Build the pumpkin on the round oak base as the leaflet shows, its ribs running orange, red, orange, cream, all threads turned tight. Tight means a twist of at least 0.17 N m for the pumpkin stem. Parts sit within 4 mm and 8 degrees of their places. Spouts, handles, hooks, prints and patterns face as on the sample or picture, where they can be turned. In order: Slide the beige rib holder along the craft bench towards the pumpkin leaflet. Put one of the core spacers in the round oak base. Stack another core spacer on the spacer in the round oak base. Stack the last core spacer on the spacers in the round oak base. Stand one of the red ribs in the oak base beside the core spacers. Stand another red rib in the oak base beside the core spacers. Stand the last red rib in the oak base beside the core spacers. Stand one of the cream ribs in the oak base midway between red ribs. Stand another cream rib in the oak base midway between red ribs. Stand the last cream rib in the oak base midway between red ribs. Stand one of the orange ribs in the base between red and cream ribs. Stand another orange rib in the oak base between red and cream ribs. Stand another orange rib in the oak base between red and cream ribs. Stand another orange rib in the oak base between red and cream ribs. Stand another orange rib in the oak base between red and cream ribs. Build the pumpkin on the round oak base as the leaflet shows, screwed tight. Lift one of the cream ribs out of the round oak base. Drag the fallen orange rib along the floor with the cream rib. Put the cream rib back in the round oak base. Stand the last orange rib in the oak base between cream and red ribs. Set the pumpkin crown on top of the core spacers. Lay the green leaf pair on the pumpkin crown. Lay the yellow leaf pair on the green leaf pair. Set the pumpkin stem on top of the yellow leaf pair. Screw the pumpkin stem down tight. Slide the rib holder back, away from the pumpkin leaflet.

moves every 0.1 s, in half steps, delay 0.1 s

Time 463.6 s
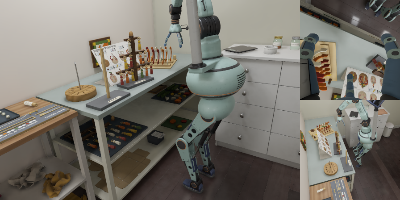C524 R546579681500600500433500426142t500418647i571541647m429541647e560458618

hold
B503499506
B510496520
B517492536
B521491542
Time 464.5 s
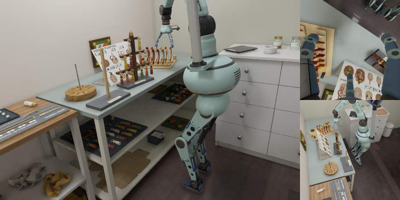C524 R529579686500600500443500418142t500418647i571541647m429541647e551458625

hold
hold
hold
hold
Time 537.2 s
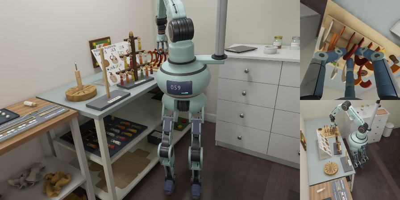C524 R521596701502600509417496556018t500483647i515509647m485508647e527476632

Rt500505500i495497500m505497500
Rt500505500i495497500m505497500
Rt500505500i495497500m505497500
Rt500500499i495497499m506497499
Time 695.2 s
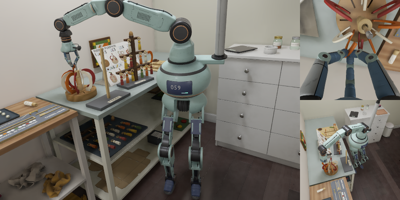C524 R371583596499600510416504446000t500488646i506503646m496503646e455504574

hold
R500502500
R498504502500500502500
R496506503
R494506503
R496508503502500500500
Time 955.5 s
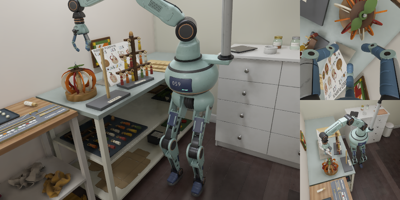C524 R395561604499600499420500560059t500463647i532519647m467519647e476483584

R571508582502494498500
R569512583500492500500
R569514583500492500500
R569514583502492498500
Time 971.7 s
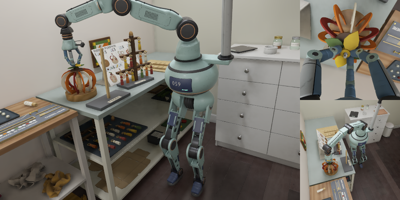C524 R379579581500600504428503431018t500470647i509505646m491506646e464503574

Rt500482499i524514500m476513500
Rt500489499
Rt500499500m488507500
Rt500507500i505503500
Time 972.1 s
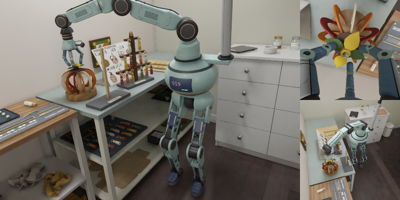C524 R379579582500600504428503431060t500457646i531518646m469518646e464503574

hold
hold
hold
R500496500
R500492500
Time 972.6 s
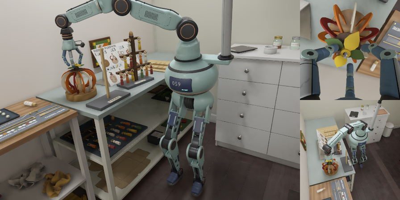C524 R379579582500600504428503431058t500463646i532518646m468519646e464503574

R500486500
R500478500
R500472500
R500470500
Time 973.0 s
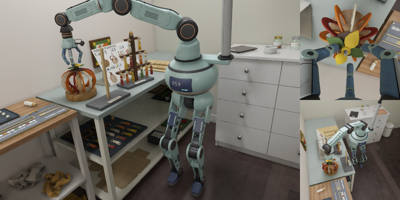C524 R379575581500600504428503431058t500463646i532518646m468519646e464502575

R500476500
R500484500
R500492500
R500496500
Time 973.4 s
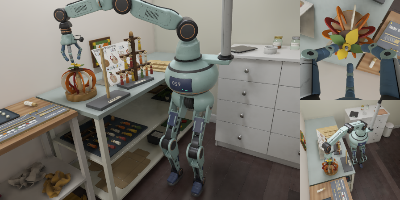C524 R379571581500600504428503431058t500463646i532518646m468519646e465501575

hold
hold
hold
R500484502t500504500i496498500m504498500
R506464509
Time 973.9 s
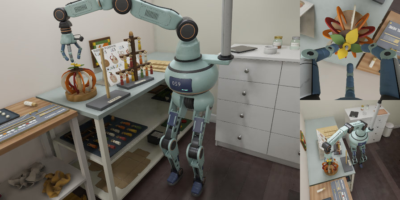C524 R379571581500600504428503431058t500463646i532518646m468519646e465501575

R520450529t500504500i496498500m504498500
R536446550500498500500t500504500i496498500m504497500
R550452570500496502500t500504500i497498500
R561464582500496502500t500502500
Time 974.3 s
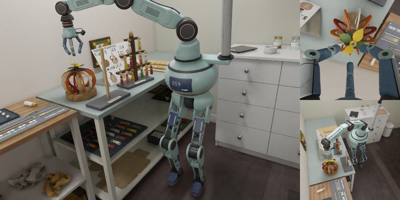C524 R384560589500600504428502430047t500468646i527516646m473516646e472489578

R565476585500494500500t500506498i492495497m508495497
R568484589500494500500t500502499i498498499m503499499
R568494591500494500500t500506499i493496498m508496498
R570498590502492500500t500498502i503502502m497502502
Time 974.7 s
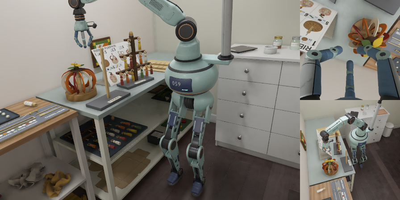C524 R398555608498600503431501427036t500473645i522512645m478512645e483476585

R568502589502492502500m496502502
R568504587502492502500t500497501
R570506588502492500500
R570506588502492500500
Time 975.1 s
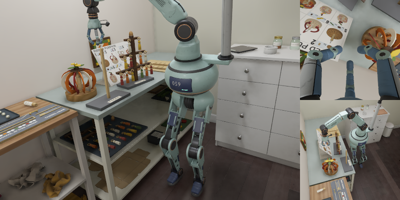C524 R412556625497600504435501424040t500471647i524514646m476514647e490470590

R568508589500490502500
R568512589500490502500
R568512589502492500500
R568512589502492500500
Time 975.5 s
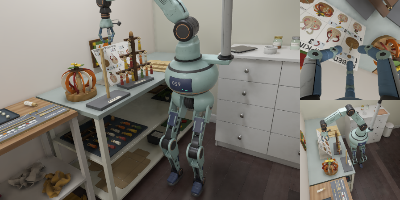C524 R426558644495600504441500419041t500471646i525514647m475514647e497466597

R568514589502490502500
R568516589502490502500
R568516587502490500500
R566516589502490500500
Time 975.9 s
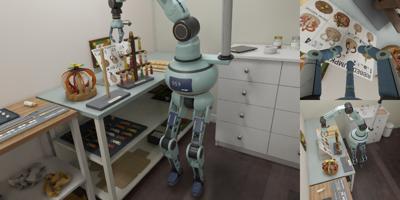C524 R441561663494600504447501415041t500471646i525514647m475514647e502465605

R564518590502492502500
R564518590502492502500
R564520590502490500500
R562522590502488500500
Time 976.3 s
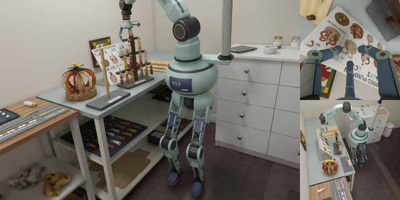C524 R457565685493600505454501411041t500471646i525514647m475514647e507469619

R560524590502488502500
R558526593504490501500
R553530594504490499500
R547534595502488500500
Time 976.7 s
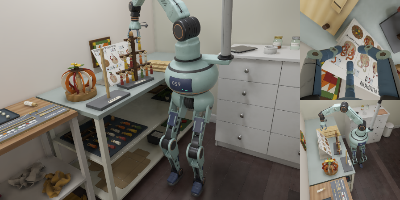C524 R470570705492599506461502408041t500471646i525514647m475514647e511476632

R538544592502488500500
R525554589504488499500
R503564581504488499500
R483576570504490499500
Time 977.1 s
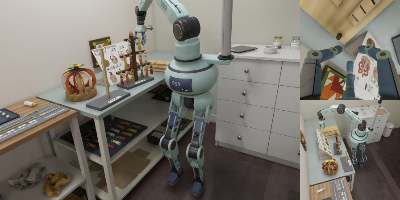C524 R478580725492599506470503405041t500471646i525514647m475514647e513493648

R465586553504492499500
R452588536502494500500
R453582521502496500500
R461574511
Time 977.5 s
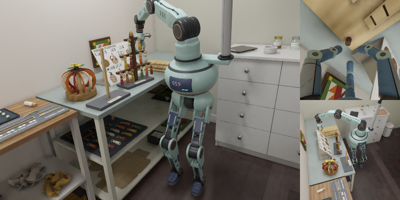C524 R471596735492600506476504403041t500471646i525514647m475514647e509511655

R476556505
R490540502
R496520501
hold
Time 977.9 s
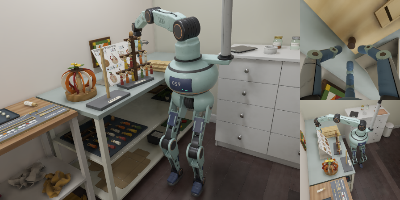C524 R466610737492600506476504403041t500471646i525514647m475514647e506525657

R500500498
hold
hold
R500514500502498500500
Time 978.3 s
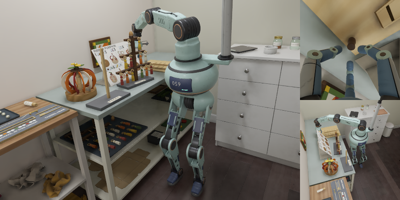C524 R466610737492599507476505403041t500471646i525514647m475514647e506524657

R500528500
R500538500
R500542500
R500538500
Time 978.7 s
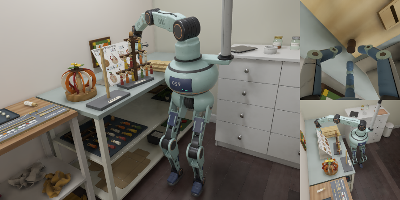C524 R466616737492599507477505403041t500471646i525514647m475514647e506528658

R500528500
R502514500
hold
hold
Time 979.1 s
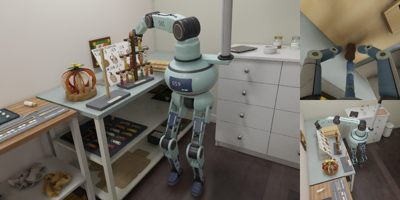C524 R466621737492599507477505403041t500471646i525514647m475514647e506531658

R500500500t500505500i496497500m505497500
hold
Rt500505500i496497500m505497500
Rt500505500i495498500m505497500
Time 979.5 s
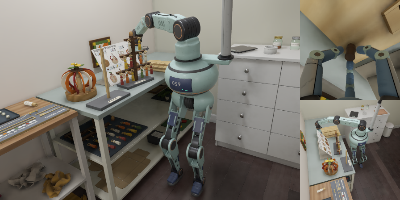C524 R466621737492599507477505403032t500476646i521512647m480512647e506531658

Rt500505500i495498500m505497500
Rt500505500i495498500m505497500
Rt500505500i495497500m505497500
Rt500505500i496497500m505497500
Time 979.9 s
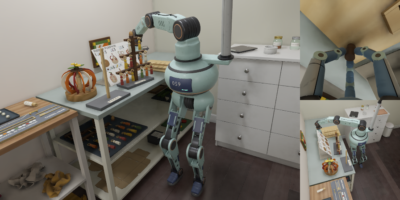C524 R466621737492599507477505403021t500481647i516510647m484509647e506531658

Rt500501500i499499499m502499499
Rt500505497i493496496m508496495
Rt500510494i486492492m514492491
Rt500513493i483490490m517490490
